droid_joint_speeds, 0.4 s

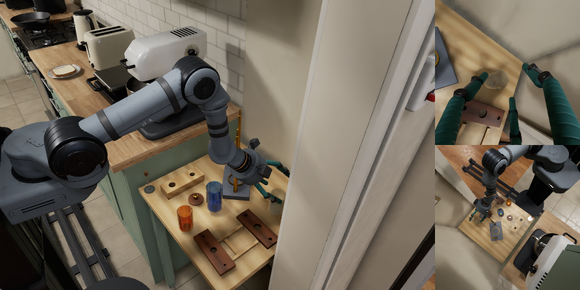R joints 58 -61 67 105 23 -40 95, 687 -145 135, 67 -9 -74, 74 -6 67, 92. Torso joints 882. Base. Camera 184 -699 890, 35 70 -62, 89 -46 -1

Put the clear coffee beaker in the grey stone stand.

[-0.02, 0.02, 0.09, -0.10, 0.00, -0.01, 0.07, 0.28, 0.000, 0.000, 0.000, 0.000]
